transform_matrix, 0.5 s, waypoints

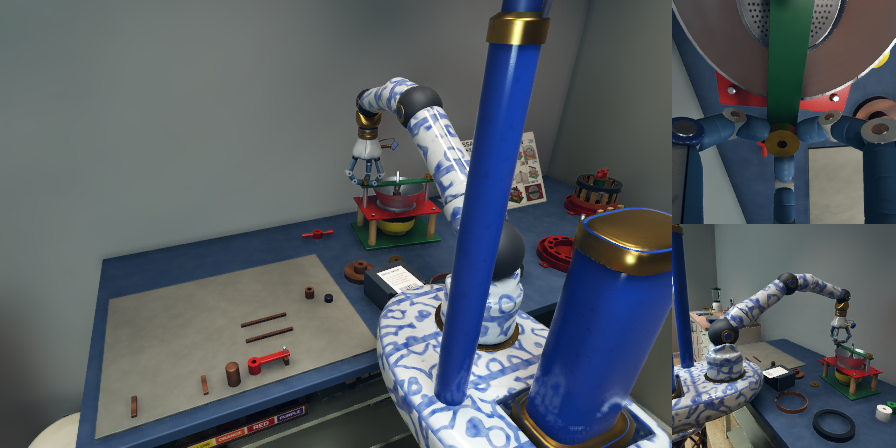R 658 -50 195, 0 0 -100, -82 57 0, 24, tips 0 -21 133, 17 10 133, -17 10 133. Base. Camera -415 500 686, 82 -34 -47, -39 -92 0
matrix: -0.572 -0.820 0.004 0.658 -0.820 0.572 0.000 -0.050 -0.002 -0.003 -1.000 0.195; gripper: 0.024; thumb: 0.000 -0.021 0.133; index: 0.017 0.010 0.133; middle: -0.017 0.010 0.133
base: 0.000 0.000 0.000

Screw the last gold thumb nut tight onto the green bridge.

matrix: -0.998 0.055 0.005 0.659 0.055 0.998 0.005 -0.048 -0.004 0.005 -1.000 0.194; gripper: 0.006; thumb: 0.000 -0.012 0.127; index: 0.003 0.002 0.124; middle: -0.004 0.002 0.123
